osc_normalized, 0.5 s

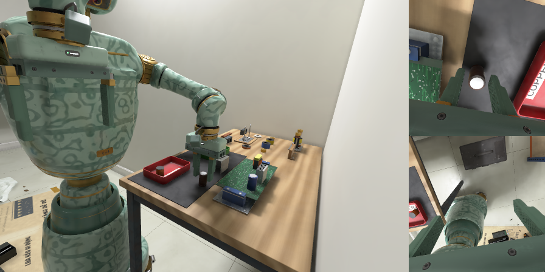R 426 -210 228, 0 0 -100, 0 -100 0, 110. L 503 93 37, 0 1 -100, -100 1 0, 38. Base. Camera 761 -361 316, -48 83 -29, 85 52 8

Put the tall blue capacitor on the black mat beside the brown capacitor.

[0.000, 0.000, 0.000, 0.000, 0.000, 0.000, -1.00, 0.028, 0.006, 0.208, 0.000, 0.000, 0.000, 0.30, 0.000, 0.000, 0.000]
